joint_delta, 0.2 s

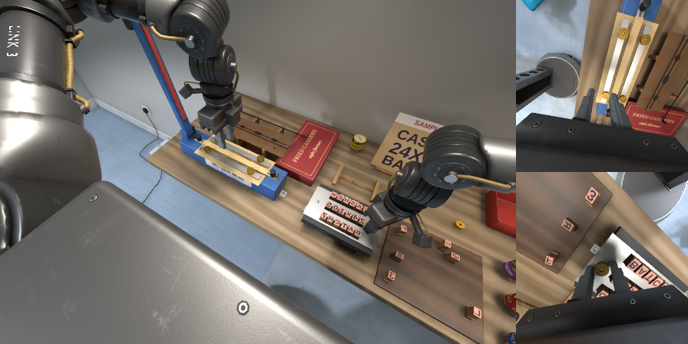R joints 94 16 -109 107 -71 -1 130, 470 -114 75, 0 0 -100, -77 64 0, 29. L joints 122 49 -121 126 -73 14 73, 431 330 208, 0 0 -100, 100 -1 0, 27. Torso joints 761. Base. Camera 114 38 621, 52 31 -80, 51 -86 0

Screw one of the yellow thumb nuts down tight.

R501499500499500502495508 L500500500500500500499500 B500500500
